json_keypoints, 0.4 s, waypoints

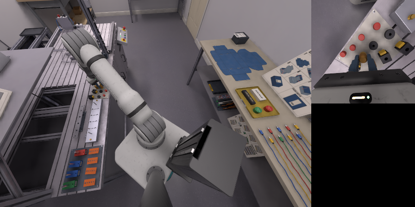R 673 -99 26, 0 0 -100, 4 100 0, 24. Base. Camera -39 96 734, 28 -40 -87, -82 -57 0
{"arm": {"points": [672.7, -99.2, 146.1, 671.7, -120.6, 26.0, 673.5, -76.9, 26.2]}, "base": [0.0, 0.0, 0.000]}

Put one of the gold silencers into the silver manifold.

{"arm": {"points": [663.4, -87.9, 168.2, 663.5, -97.4, 48.2, 662.9, -77.4, 48.3]}, "base": [-0.2, 0.0, 0.000]}
